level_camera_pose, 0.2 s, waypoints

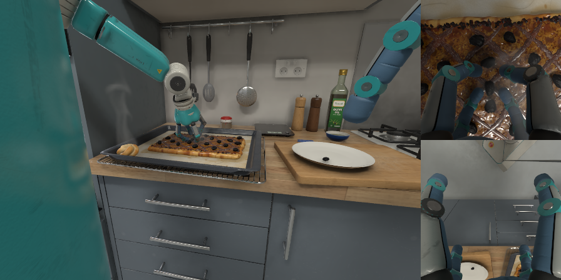R 143 15 69, 0 100 0, -56 0 83, 126, tips 0 -73 123, 72 0 123, 0 72 123, -72 0 123. L -61 177 632, 15 89 43, 87 -32 38, 33, tips 0 23 123, 24 0 123, 0 -23 122, -24 0 123. Camera 232, 0 29 96, 100 0 0
R536504267500600500444500583126t500500500i500500500m500500500r500500500 L485544408515589543587468538033t500500500i500500500m500500500r500500500

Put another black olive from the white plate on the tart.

L485544408514589543587468538040m500493503r498500500
